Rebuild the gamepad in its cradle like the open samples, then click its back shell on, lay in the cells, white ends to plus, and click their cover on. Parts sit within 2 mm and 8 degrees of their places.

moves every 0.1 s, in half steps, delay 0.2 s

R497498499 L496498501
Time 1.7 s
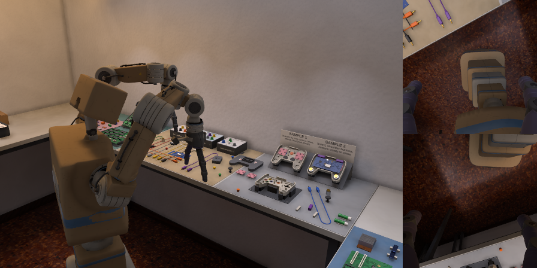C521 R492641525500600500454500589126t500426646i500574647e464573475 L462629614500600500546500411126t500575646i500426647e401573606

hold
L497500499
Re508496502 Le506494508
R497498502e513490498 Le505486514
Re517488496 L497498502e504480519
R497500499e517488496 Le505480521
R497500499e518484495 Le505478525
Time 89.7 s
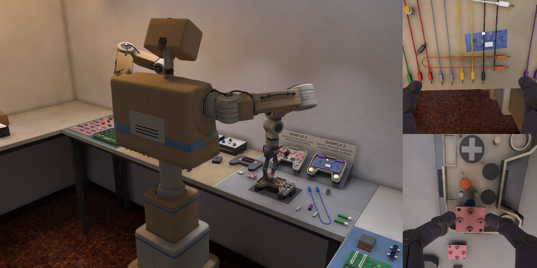C521 R576687605500600500437500422038t500473646i500528646e593586565 L450652696500600500579500439126t500575646i500426647e400561698

R497516499
R498514501
R499510498
R499506498
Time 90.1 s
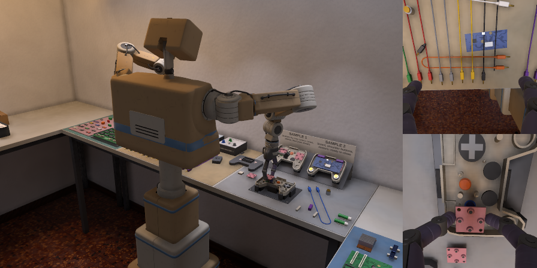C521 R576690605500600500437500422038t500473646i500528646e593588565 L450652696500600500579500439126t500575646i500426647e400561698

R499502498
hold
hold
Rt500501500i500499500
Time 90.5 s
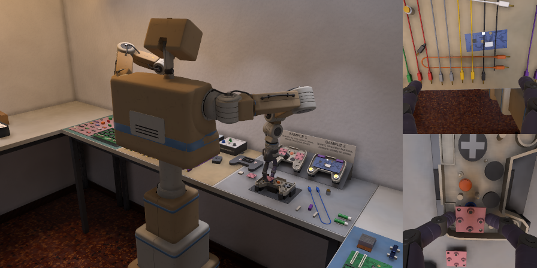C521 R576691606500600500437500422038t500473646i500528646e593589566 L450652696500600500579500439126t500575646i500426647e400561698

hold
Rt500499500i500501500
Rt500498500i500502500
hold
Rt500498500i500501500
Ri500499500
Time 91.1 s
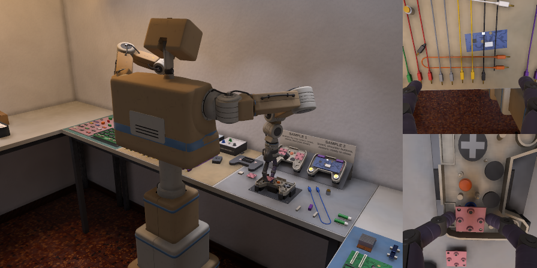C521 R576691606500600500437500422040t500472646i500529646e593589566 L450652696500600500579500439126t500575646i500426647e400561698

R499494498t500494500i500505500
R499476498
R496458501
R479456522
R459468547e481480554
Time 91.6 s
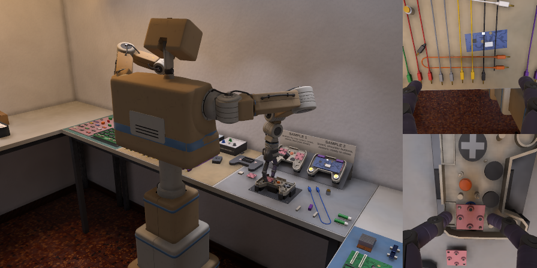C521 R576690606500600500437500422049t500467646i500532646e593588565 L450652696500600500579500439126t500575646i500426647e400561698

R441486569e470492581
R431498581500498500500e459504593
R437518572e460520583
R449534554e464528568
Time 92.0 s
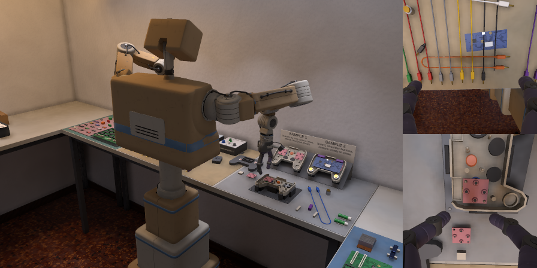C521 R569684614500600500437500422052t500465646i500534646e590584574 L450652696500600500579500439126t500575646i500426647e400562698

R468542531
R484536516
R495524503
hold
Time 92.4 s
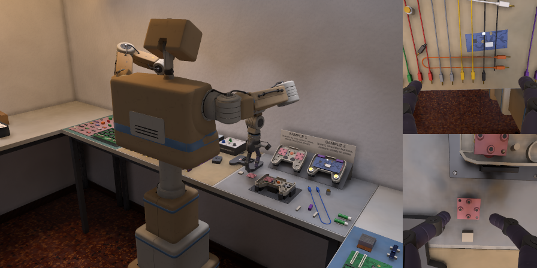C521 R559690627500600499438500422052t500465646i500534646e582589589 L450652696500600500579500439126t500575646i500426647e400561698

R501498497
hold
hold
hold
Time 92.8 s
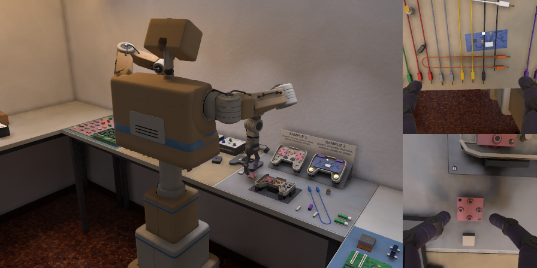C521 R558693627500600500438500422052t500465646i500534646e581591590 L450652696500600500579500439126t500575646i500426647e400562698

hold
R502498496
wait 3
R498510497t500505500i500495500
R498520497
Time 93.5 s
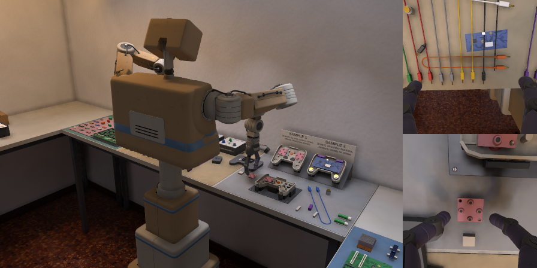C521 R559693627500600500438500422052t500465646i500534646e581591590 L450652696500600500579500439126t500575646i500426647e400562698

R499524498t500505500
R501520497t500505500i500496500
R499512498t500505500i500496500
Rt500505500i500496500
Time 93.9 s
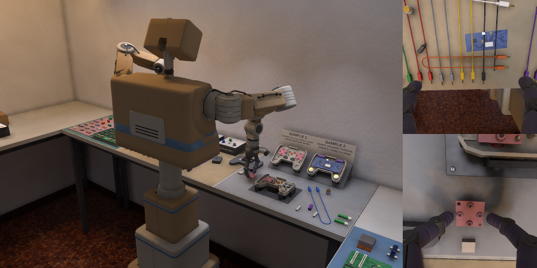C521 R558697627500600500438500422043t500470646i500530646e581594590 L450652696500600500579500439126t500575646i500426647e400562698

Rt500501500i500500501
Ri500499500
hold
Rt500502499i500497499
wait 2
R508466490
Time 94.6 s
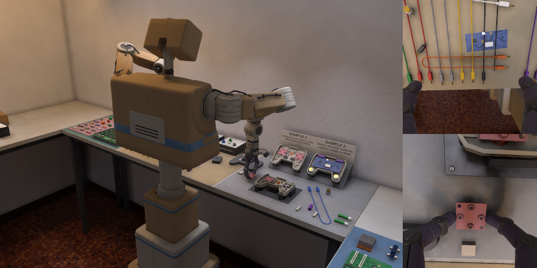C521 R558698627500600500438500422037t500474646i500528647e580595591 L450652696500600500579500439126t500575646i500426647e400562698

R517436479
R538428457
R559444438
R575466422e542470413
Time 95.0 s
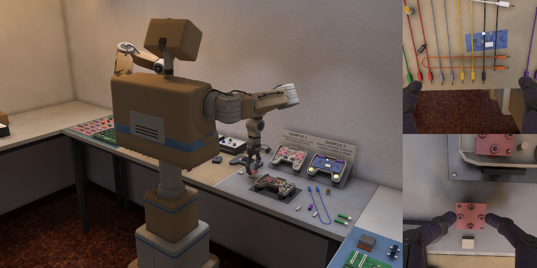C521 R561691625500600500438500422037t500474646i500528647e583591588 L450652696500600500579500439126t500575646i500426647e400562698

R582486415e538482406
R583496412500502500500
R579500417e526512403
R570502426e518516413
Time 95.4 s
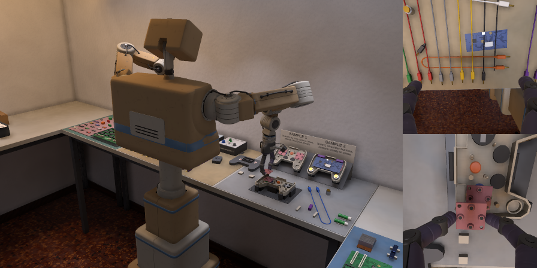C521 R576685609500600500437500422037t500474646i500528647e591584570 L450652696500600500579500439126t500575646i500426647e400562698

R561504434
R546506450
R531506467
R516504482
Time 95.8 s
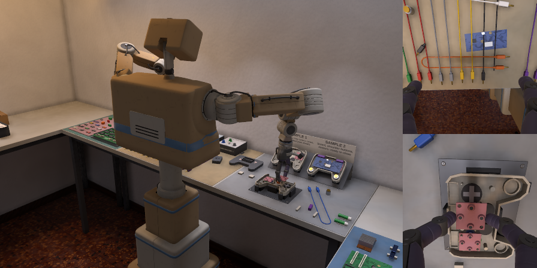C521 R590686595500600501437500422037t500474646i500528647e595587551 L450652696500600500579500439126t500575646i500426647e400562698

hold
hold
hold
hold
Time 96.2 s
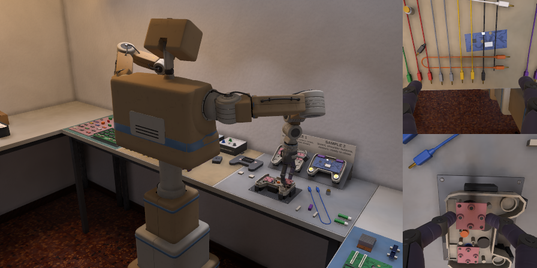C521 R593687592500600500437500422037t500474646i500528647e595587546 L450652696500600500579500439126t500575646i500426647e400562698

hold
R496496501
hold
hold
hold
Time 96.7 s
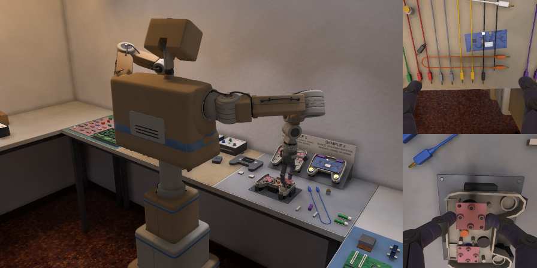C521 R593687592500600500437500422037t500474646i500528647e595587546 L450652696500600500579500439126t500575646i500426647e400562698

R500506500
R498514501
R498516501
R499512498
R499510498
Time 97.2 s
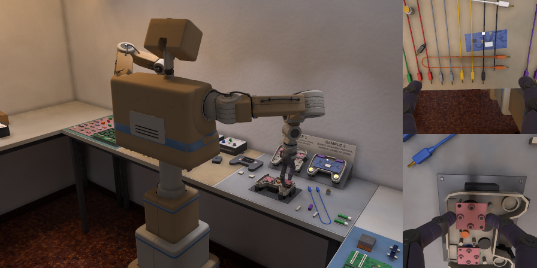C521 R593689592500600500437500423037t500474646i500528647e595588547 L450652696500600500579500439126t500575646i500426647e400562698

R497506499
R497502499
hold
R499498498
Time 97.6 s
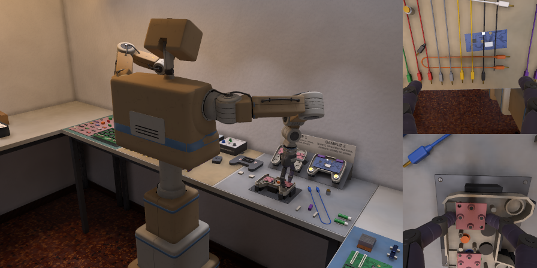C521 R593691592500600500437500423037t500474646i500528647e595590548 L450652696500600500579500439126t500575646i500426647e400562698

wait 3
Rt500501500i500499500
Rt500501500i500499500
Rt500498500i500502500
hold
hold
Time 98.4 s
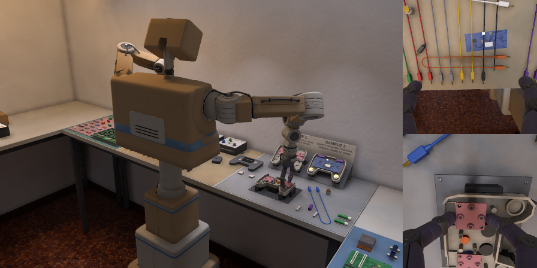C521 R593692592500600500437500423038t500474646i500528647e595590548 L450652696500600500579500439126t500575646i500426647e400562698

Rt500498500i500499500
Ri500499500
hold
hold
R499474498t500505500i500495500
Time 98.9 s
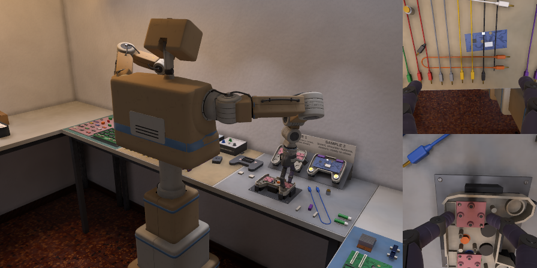C521 R593692592500600500437500423041t500471646i500529647e595590548 L450652696500600500579500439126t500575646i500426647e400562698

R500456493500502500500
R511456470500522500500t500505500i500495500
R525470444500546500500t500504499i500493498
R534482429498566501500t500517494i500476491
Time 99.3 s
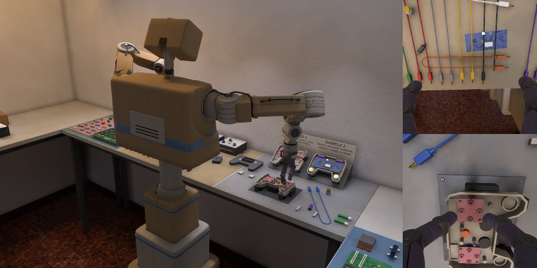C521 R593686591500600500436500423033t500475646i500525647e595588546 L450652696500600500579500439126t500575646i500426647e400562698

R534490426498576501500t500507498i500490497
R532496430500580500500t500497501i500505502
R530500431500582500500t500491504
R530506434500582500500
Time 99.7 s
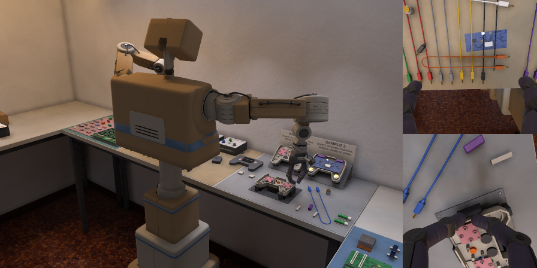C521 R600683577500600500408500462007t500486643i500510642e594588533 L450652696500600500579500439126t500575646i500426647e400562698

R528512435500580500500
R528522435500578500500t500499500
R527530440499568498500
R520536458497552499500
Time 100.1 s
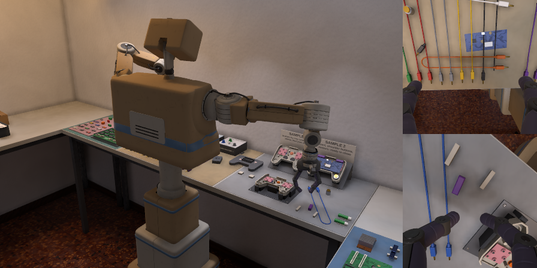C521 R607686564499600501402499519027t500478646i500522646e591591520 L450652696500600500579500439126t500575646i500426647e400562698

R510532476499532498500
R502520489500516500500
hold
hold
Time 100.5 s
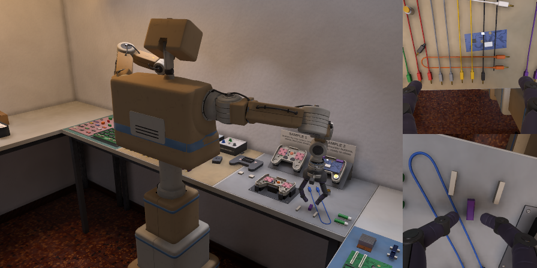C521 R611693556500600500413500549028t500477646i500522646e589593517 L450652696500600500579500439126t500575646i500426647e400562698

hold
hold
R496506505t500505500i500496500
R495518506
R495522503t500505500i500496500
